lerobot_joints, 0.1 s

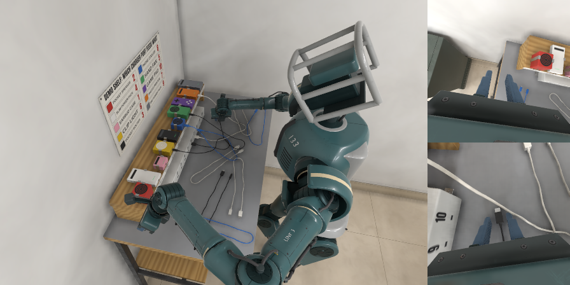R joints 20 49 -26 84 21 -83 83, 473 -512 22, 18 -48 -86, -93 -36 1, 33. L joints 122 63 -123 108 -101 59 -132, 534 323 279, 52 0 -86, 0 -100 0, 30. Torso joints 426. Base. Camera 218 692 1060, 17 -69 -71, -97 -23 -1
{"right_j1.pos": 20.3, "right_j2.pos": 48.8, "right_j3.pos": -25.5, "right_j4.pos": 83.8, "right_j5.pos": 21.1, "right_j6.pos": -82.8, "right_j7.pos": 83.5, "right_grip.pos": 30, "left_j1.pos": 122.3, "left_j2.pos": 63.4, "left_j3.pos": -123.4, "left_j4.pos": 108.4, "left_j5.pos": -100.8, "left_j6.pos": 59.3, "left_j7.pos": -132.1, "left_grip.pos": 27, "t1.pos": 426.4, "forward.pos": 0.0, "left.pos": 0.0, "turn_left.pos": 0.0}

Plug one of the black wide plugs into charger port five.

{"right_j1.pos": 20.2, "right_j2.pos": 48.3, "right_j3.pos": -25.7, "right_j4.pos": 82.8, "right_j5.pos": 20.8, "right_j6.pos": -82.0, "right_j7.pos": 83.6, "right_grip.pos": 30, "left_j1.pos": 122.3, "left_j2.pos": 63.4, "left_j3.pos": -123.4, "left_j4.pos": 108.4, "left_j5.pos": -100.8, "left_j6.pos": 59.3, "left_j7.pos": -132.1, "left_grip.pos": 27, "t1.pos": 426.4, "forward.pos": 0.0, "left.pos": 0.0, "turn_left.pos": 0.0}
